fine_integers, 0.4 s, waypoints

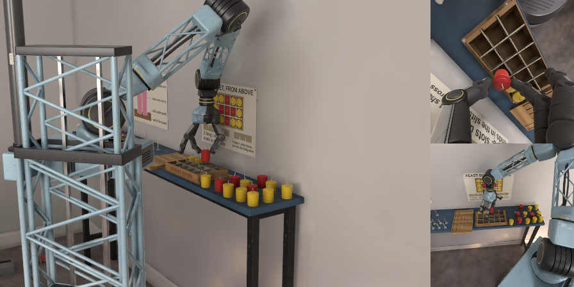R 630 -160 100, -2 2 -100, -21 98 2, 33, tips 0 -30 175, 30 95 176, 0 27 178, -30 96 176. Camera -1497 -778 609, 94 26 -22, 26 -97 0
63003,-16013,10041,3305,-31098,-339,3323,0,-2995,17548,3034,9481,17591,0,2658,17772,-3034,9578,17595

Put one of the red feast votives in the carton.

63158,-15830,7704,3295,-31149,-338,1940,0,-2270,17340,3034,9524,17587,0,1548,17447,-3034,9579,17600
